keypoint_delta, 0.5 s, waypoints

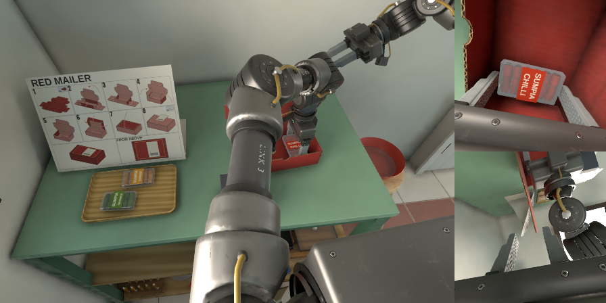R 266 438 660, -87 45 -19, 19 -4 -98, 40. L 194 673 560, -1 100 -1, -18 1 98, 95. Base. Camera 706, -3 78 62, 100 4 0

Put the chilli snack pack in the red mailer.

R500500499 L500506500498499515504500486 B500500501
